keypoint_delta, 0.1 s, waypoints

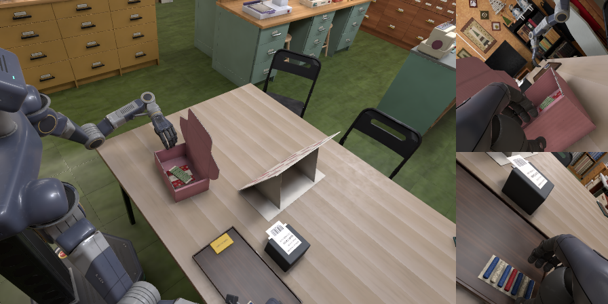R 217 941 219, 0 100 0, 71 0 70, 54, tips 15 12 124, 21 81 126, 4 82 126, -12 82 121, -27 84 109. L -182 912 901, 38 83 -42, -39 55 74, 30, tips 15 -24 125, 21 -69 125, 3 -69 125, -12 -70 122, -27 -72 110. Base. Camera 992, 8 71 70, 99 -11 0

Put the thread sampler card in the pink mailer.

R502506503503500502497500495t500500500i500500500m499500500r500500500l500500500 L500504500501497496498502503t500500500i499504499m500500500r500500500l500500500 B500500500
